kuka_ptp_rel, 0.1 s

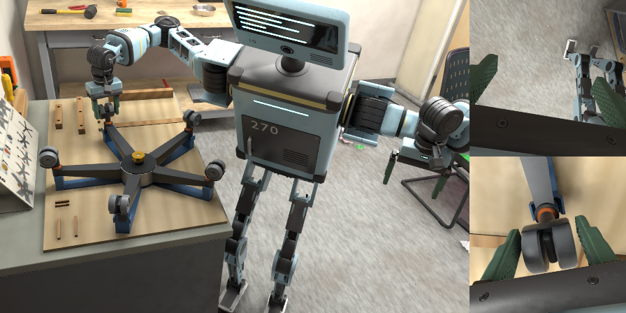R joints 104 127 -82 118 -84 87 -67, 184 -611 127, 0 1 -100, 85 -53 0, 62. L joints 147 87 -88 130 -65 115 -132, 297 398 275, 0 0 -100, 0 -100 0, 110. Torso joints 432. Base. Camera 1271 242 930, -77 -25 -58, -37 92 9

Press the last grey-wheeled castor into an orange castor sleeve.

; hold
